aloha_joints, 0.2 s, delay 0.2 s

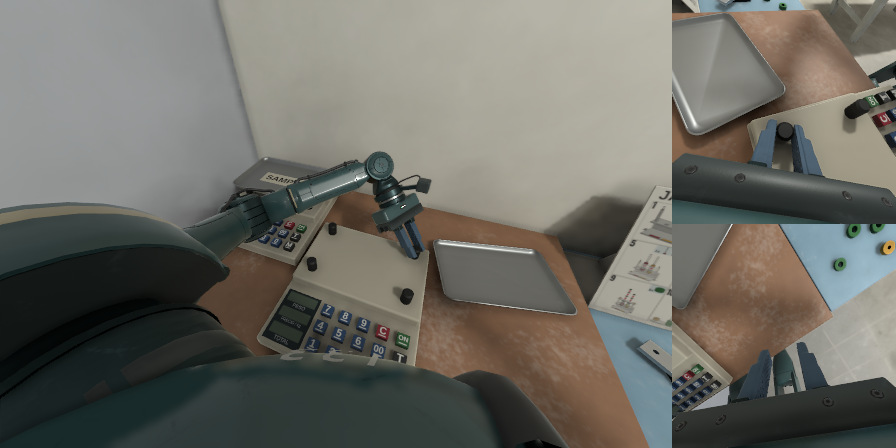R joints 94 71 -75 134 -76 102 76, 312 -261 213, 1 0 -100, -20 -98 0, 34. L joints 54 32 -52 82 101 -85 110, 478 72 88, -23 -68 -69, -95 32 1, 20. Torso joints 383. Base. Camera 98 45 495, 60 39 -70, 55 -84 0
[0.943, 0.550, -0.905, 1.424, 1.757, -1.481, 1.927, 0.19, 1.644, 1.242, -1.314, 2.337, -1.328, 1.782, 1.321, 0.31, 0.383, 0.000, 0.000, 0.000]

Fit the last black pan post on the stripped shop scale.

[0.943, 0.551, -0.904, 1.424, 1.757, -1.481, 1.927, 0.31, 1.644, 1.242, -1.314, 2.337, -1.328, 1.782, 1.321, 0.31, 0.383, 0.000, 0.000, 0.000]
